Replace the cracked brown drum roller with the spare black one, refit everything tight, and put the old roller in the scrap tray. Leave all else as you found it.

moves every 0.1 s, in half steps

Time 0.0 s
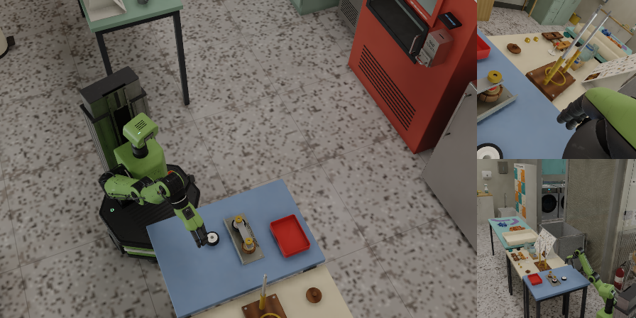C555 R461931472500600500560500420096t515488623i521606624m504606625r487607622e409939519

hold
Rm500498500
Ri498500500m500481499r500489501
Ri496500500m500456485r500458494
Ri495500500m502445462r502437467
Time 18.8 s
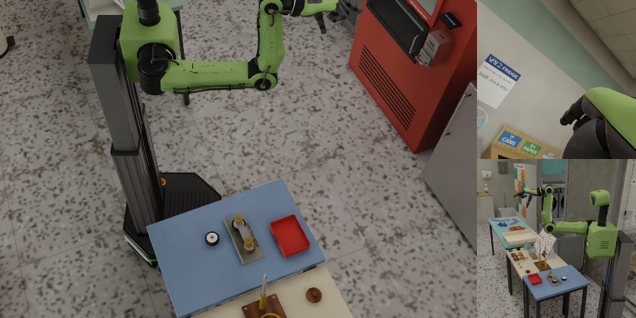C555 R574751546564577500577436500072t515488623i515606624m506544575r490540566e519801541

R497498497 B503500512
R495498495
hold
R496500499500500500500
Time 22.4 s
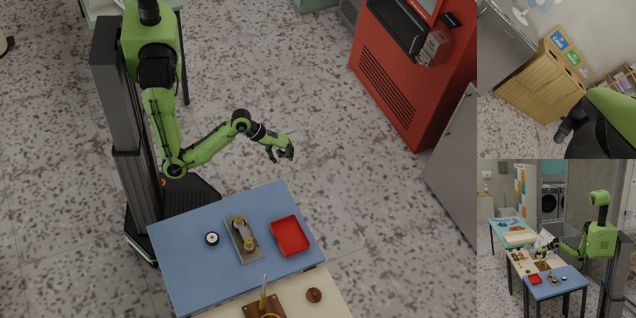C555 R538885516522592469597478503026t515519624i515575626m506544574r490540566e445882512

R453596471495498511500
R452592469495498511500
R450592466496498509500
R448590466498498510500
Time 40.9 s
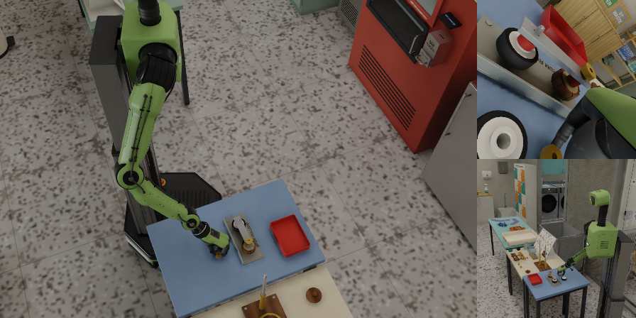C555 R482965464499595469600500496011t515529624i516564626m507544563r490543556e409866492

hold
hold
Rt500510498i501489497
Rt500503499i500496499
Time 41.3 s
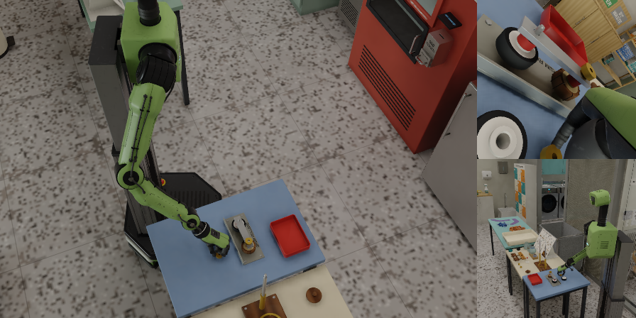C555 R482965464499595469600500496011t515529624i516564626m507544563r490543556e409866492

Rt500499500i500501500
Rt500498500i500502500
Rt500497500i500503500
Rt500496500i500504500
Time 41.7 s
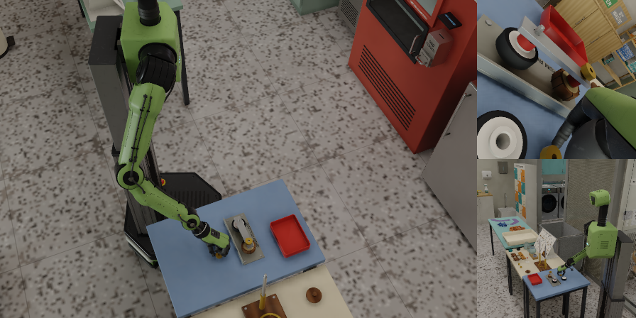C555 R482965464499595469600500496015t515525624i515567626m507544563r490543556e409866492

Rt500495500i500506500m500499505r500499504
Rt500497500m500500506r500499505
Rm500500506r500499506
Rm500500506r500499505
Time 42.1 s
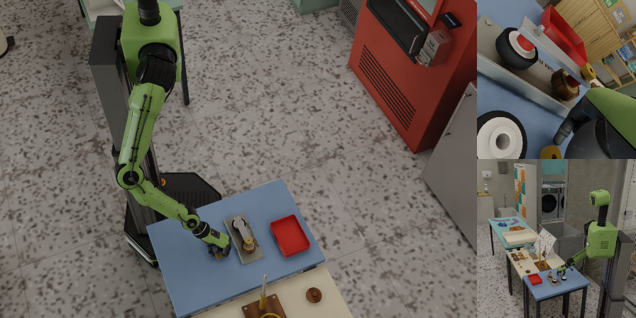C555 R482965464499595469600500496021t515522624i515573626m507544569r490541562e409866492

R500496500500502500500t500498500i500501500m500499505r500499505
R500476500504506499500
R504452499506510499500
R522430503506514499500
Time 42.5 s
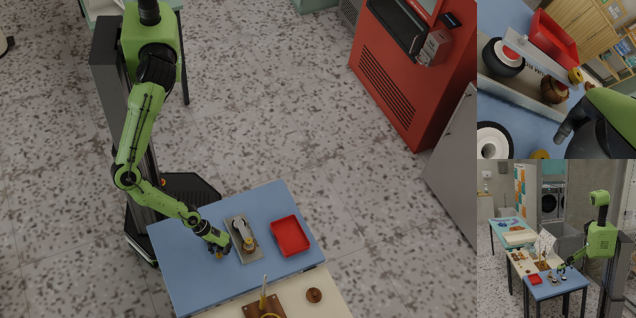C555 R483958463497596472600500491023t515520624i515573626m507543574r490540566e408862489

R544420512504520499500
R571430520500524498500
R589446524496526499500
R597458524496528501500
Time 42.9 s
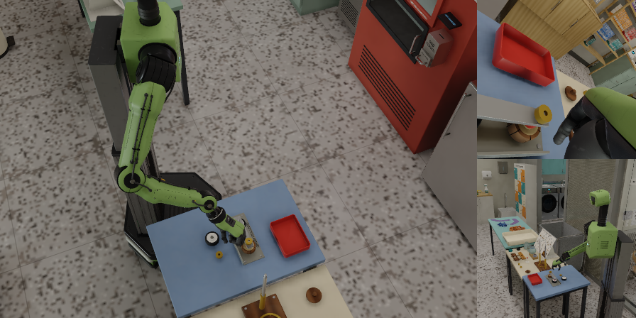C555 R498945467494596473596499473023t515520624i515574626m507543574r490540566e411860485

R591470522498530502500
R567496513504528501500
R538524504509522498500
R514536501507508497500
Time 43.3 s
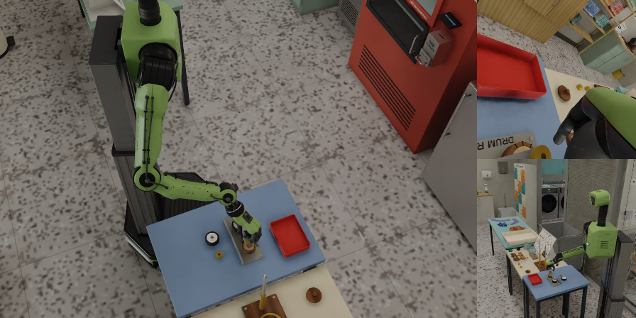C555 R510946470489597478590500457023t515520624i515574626m507543574r490540566e423870492

R502534498502496498500
R498520500
hold
R500500500
hold
R498500500t500504500i500496499
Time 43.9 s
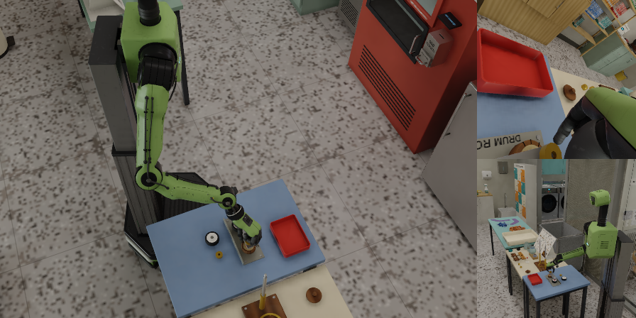C555 R510949470490597478591500459023t515520624i515574626m507543574r490540566e424872495

R489500506500498498500i500495499
R481500512502498498500t500503500i500497500
R485500529504498499500t500504499i500495499
R499500541506498499500t501510498i502485497m500500498r500500497
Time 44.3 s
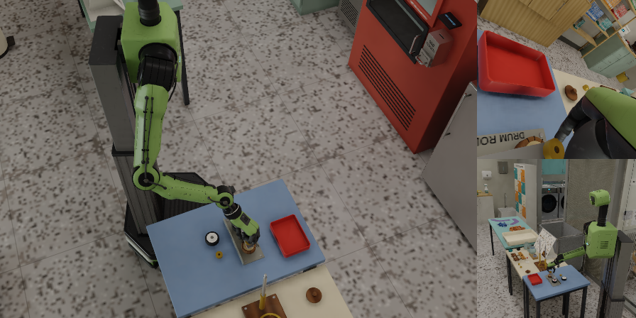C555 R508949472491597479592500460021t515524624i514578626m507543574r490540566e422872494

R530502521502500500500t501515496i503476495m500500497
R556500488496502501500t501512497m500500497r500500497
R536498467493502503500t499491502i499507502m500500502r500500503
R497500460495502503500m500500502r500500503
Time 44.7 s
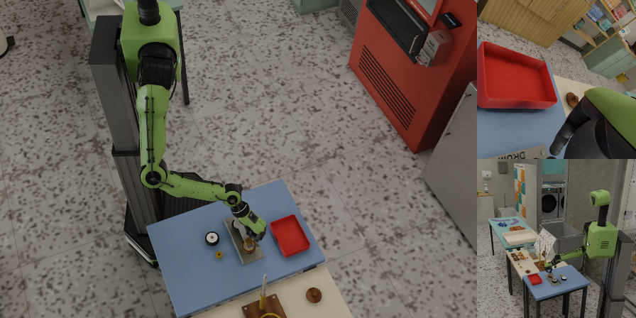C555 R515949472491597478592500460000t518536621i516558623m507543571r490540563e428875497

R476502450493504503500t497486504
R469506446493504505500t491485503m499501501
R442510467497500503500t488483503
R416514492503498503500t482482504
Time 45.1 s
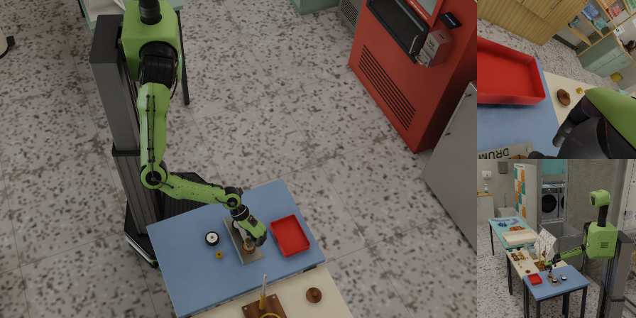C555 R513947468492597476591498458007t536535621i515570625m506544574r490540566e427872493

R435514508505498503500t477478505m500500501
R492506527504496499500t481492500
R522498550504494499500t496505499
R528498559505494497500t501508499
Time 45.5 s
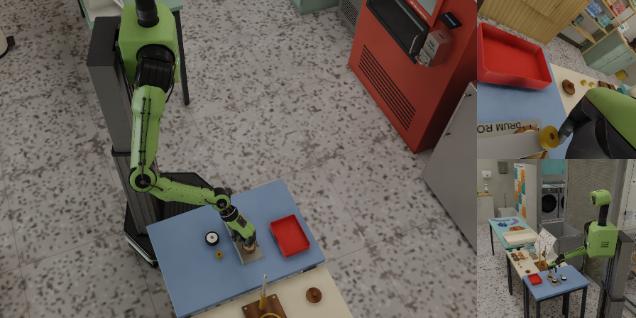C555 R505949470491597479591500459030t511517625i513580626m506544574r490540566e421871494

R549498536502498498500t504507500i502489499
R560498497495500503500i502486499
R534498469493502503500i500496500
R491502457495502503500i499500500
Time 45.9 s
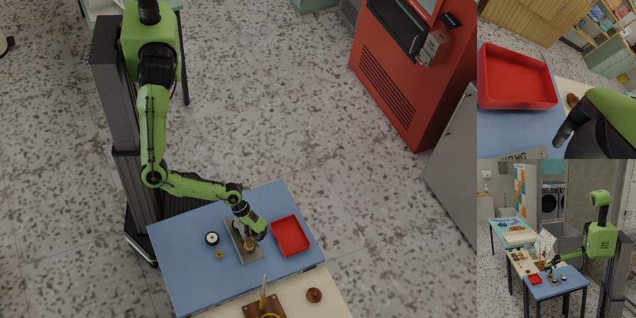C555 R515949474491597478592500460018t514523625i515568625m506544574r490540566e429875497

R476502450493504503500i500502500
R477502448493504503500t494503499
R459502472498500500500t493507499
R443500510505496497500t496507499
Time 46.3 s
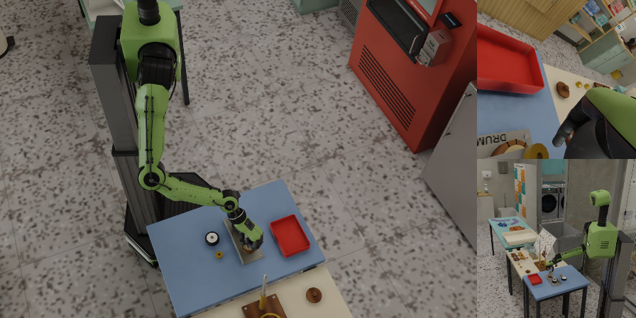C555 R509949465489596475591500458019t515523625i515570625m506544574r490540566e426871493

R464500535507496497500t500501500
R505496544505498497500
R522498550507498497500
R525500555507496497500
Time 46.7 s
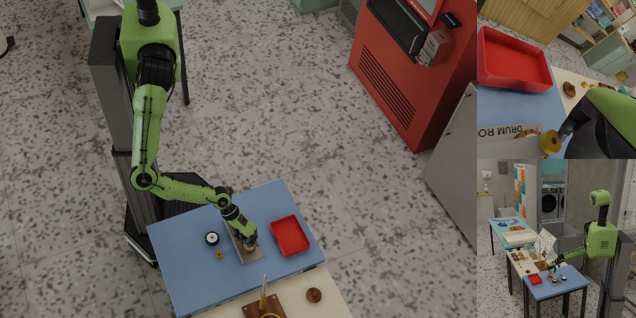C555 R506949470491597479591500459022t515524624i513578626m506544574r490540566e421871494

R541500528502498500500i502488499
R555500492496502501500i501488499
R534498467493502503500i500497500
R495502460493502503500i500501500
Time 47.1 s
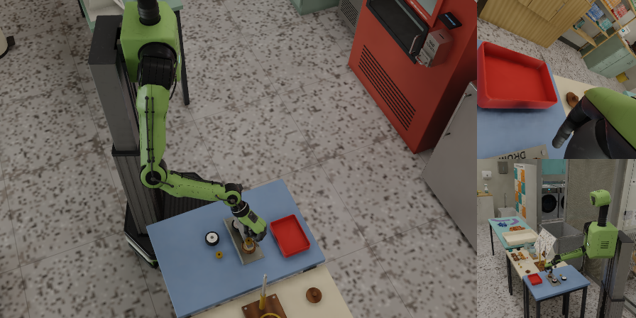C555 R515949472491597478591500460017t516524625i515568625m506544574r490540566e428874497

R478500450493502503500
R477502448493502503500
R459502472498500500500t493507499
R443502510505498497500t496507499
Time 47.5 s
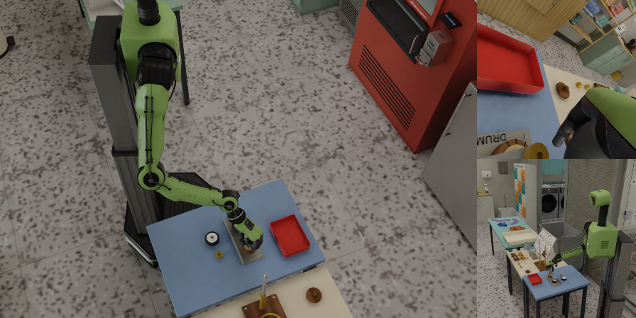C555 R509949465489596475591500458019t515523625i515570625m506544574r490540566e425871493

R465498535507496497500t499502500
R506496544505498497500t501500500
R522498550507498497500
R523500554507496497500t501499500
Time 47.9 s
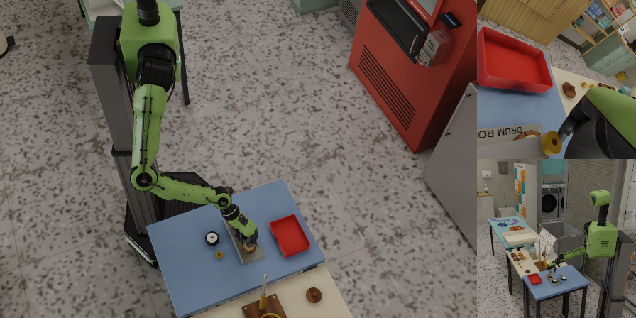C555 R507949472491598480592500460022t515524624i513580626m506544574r490540566e421871494

R539500527502498500500i502488499
R556500490495502503500i502488499
R534500467493502503500i500497500
R495502460495502503500i500501500
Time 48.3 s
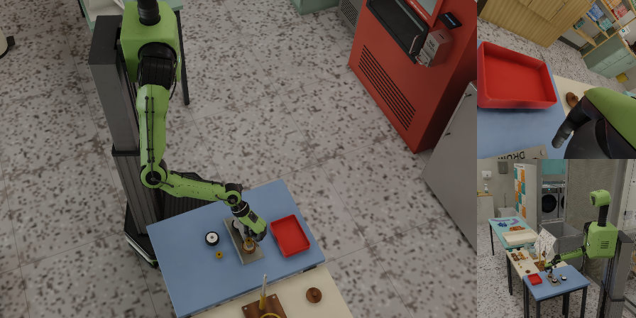C555 R515949473491597479592500460017t515524624i516568625m506544574r490540566e428874497

R478500452493504503500
R477502448493504503500t493502500
R459502472498500500500
R443502508505496497500t495507499
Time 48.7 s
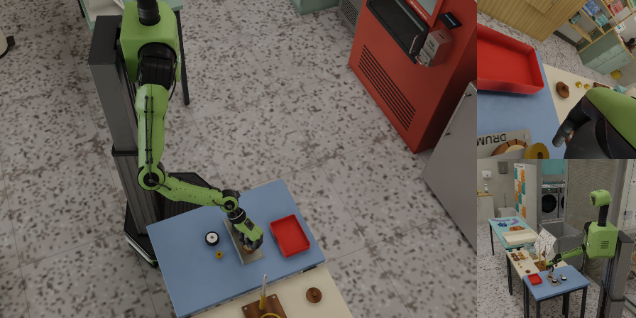C555 R509949465489596476591500458019t515522625i516570625m506544574r490540566e425871493

R466500533507496497500t500502499
R505496544505496497500t501500500
R521498552505496497500
R523500554507496497500
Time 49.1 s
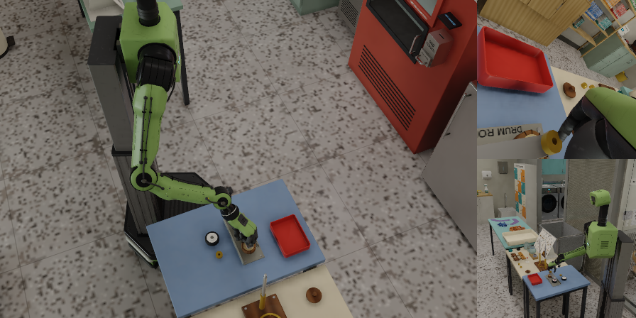C555 R506949470491597479592500460022t514524624i513578626m506544574r490540566e421871494

R541500528502500500500i503488499
R556498490495502503500i501489499
R534498467493502503500i500497500
R495502460495502503500i499501500
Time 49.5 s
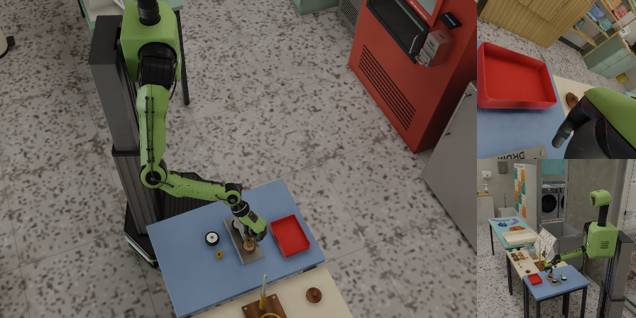C555 R515949473491597478592500460017t515524625i516568625m506544574r490540566e428874497

R478502450493504503500
R477502446493504503500
R459504472498500500500t493507499
R443502510505496497500t496507499
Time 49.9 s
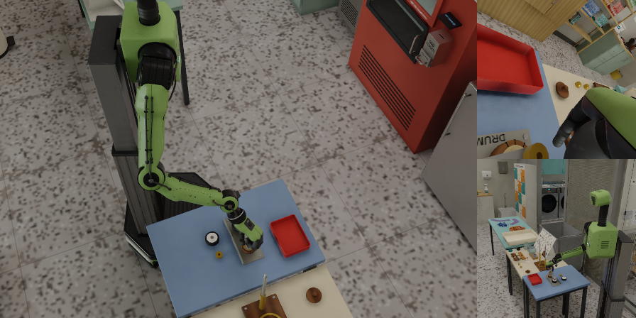C555 R509949465489596475591500458019t515523625i515570625m506544574r490540566e425871493

R464498535507496497500t500502499
R506494544505498497500t501500500
R522498550507498497500
R523500554507496497500
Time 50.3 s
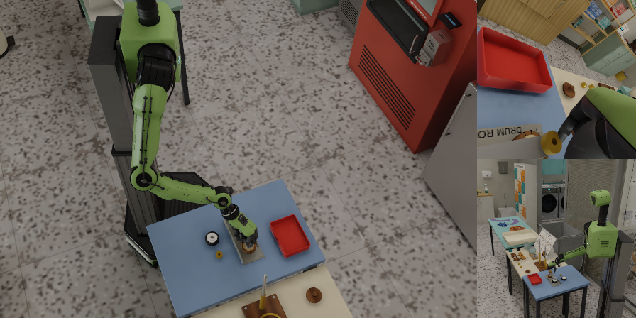C555 R506949470491597479591500459021t514525624i513578626m506544574r490540566e421871494

R539500527502498500500i502488499
R557500492495502503500i502488499
R534500469493502503500i500496500
R495502460495502503500i500501500
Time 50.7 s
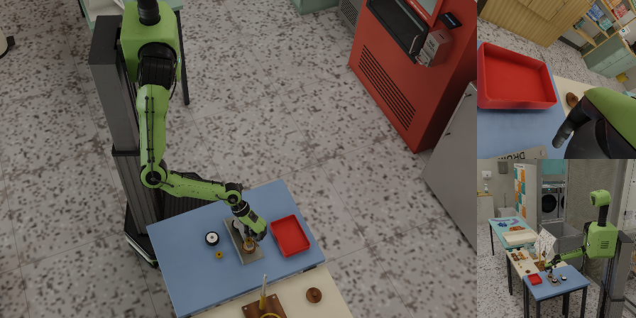C555 R515949473490597478591500460017t515524624i515568625m506544574r490540566e428874497

R478502450493504503500
R477502446493504503500t494501500
R459502472498500500500t493506499
R443500510505496497500t495507499
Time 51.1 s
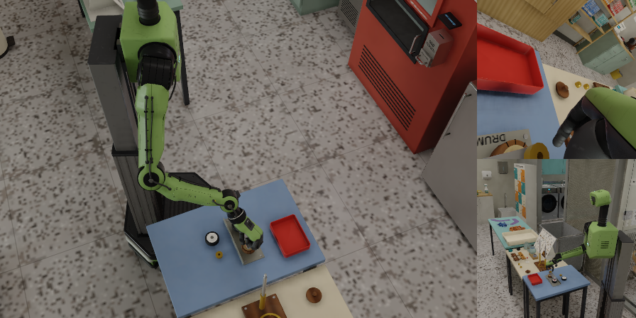C555 R509949465489596475591500458019t515522625i515570625m506544574r490540566e425871493

R464500533507496497500t499502499
R506496538t501500500
R531498525
R535500510i501496500
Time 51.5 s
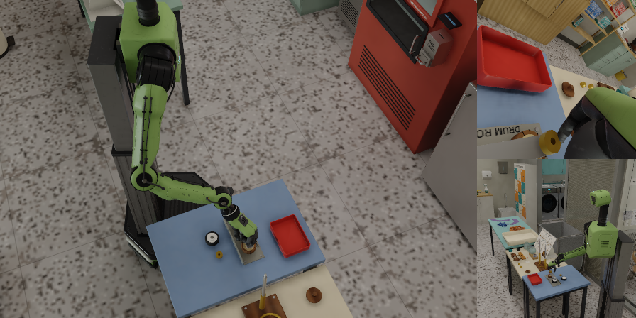C555 R506949470490597478591500459020t515524624i514575626m506544574r490540566e422871493

R520500502i501493499
hold
R498500500i500499500
hold
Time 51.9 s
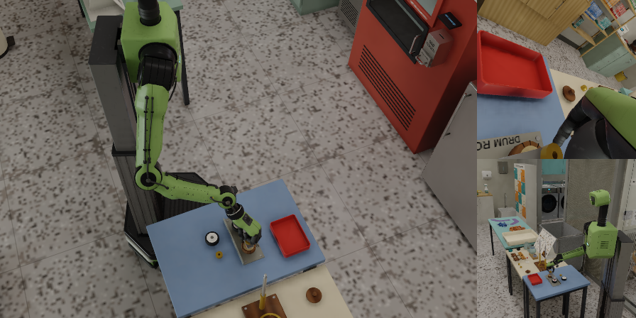C555 R510949470491597478591500459018t515524624i515570625m506544574r490540566e424872494

R498500500
R491500504
R481498512502500500500
R485498529504498499500
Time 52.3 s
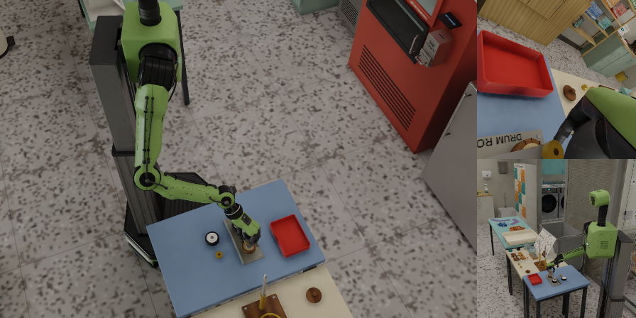C555 R508949471491597479591500459021t515524624i515575626m506544574r490540566e422871494

R498500538507498497500
R533502520502500498500i501490499
R558500488495502503500i501490499
R536500467493502503500i500496499
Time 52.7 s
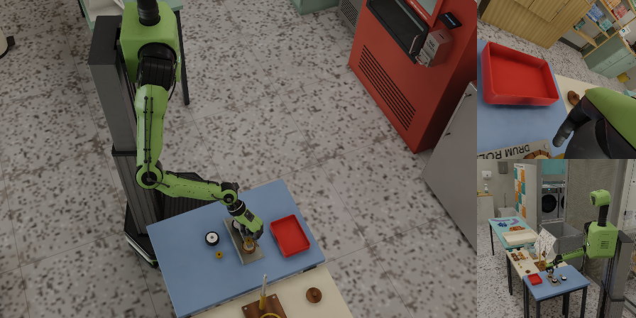C555 R513948474491597479591500460018t515524624i515569625m506544574r490540566e427874497

R495502460495504503500i500501500
R476500452493504503500
R475500447493502505500t494501500
R457504470498500502500t493505500
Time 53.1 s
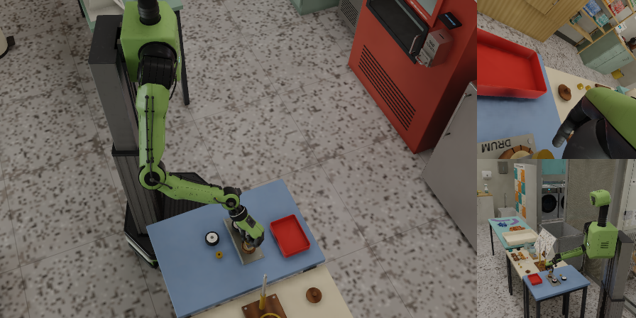C555 R511948466488596475590500457023t518518625i515569625m506544574r490540566e427872494

R443502508505496497500t494507499
R465500535507496495500t498502500
R505496544505498497500t499500500
R521498552507498497500
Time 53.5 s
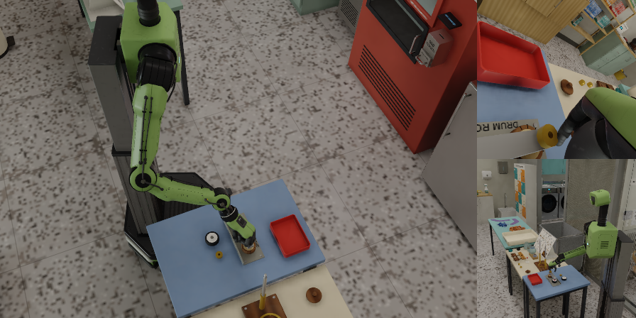C555 R505949469490597478591500459020t514524625i514575626m506544574r490540566e420870492

R525498555507496497500t501500500
R541500528502498500500t501500500i503488499
R557500490495502503500i502488499
R534500467493502503500i500497500
